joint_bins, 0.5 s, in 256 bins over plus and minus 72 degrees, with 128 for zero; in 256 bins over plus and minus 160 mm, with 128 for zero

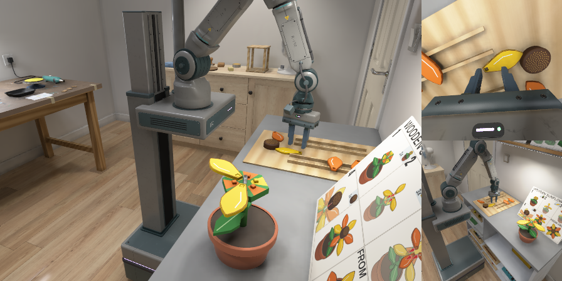R joints 10 36 8 122 -11 23 -67, 482 -27 46, 0 1 -100, -96 29 0, 38. Torso joints 539. Base. Camera 554 -963 460, -36 84 -41, 92 40 0

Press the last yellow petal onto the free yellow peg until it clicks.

121 127 120 130 140 126 153 89 128 128 128 128
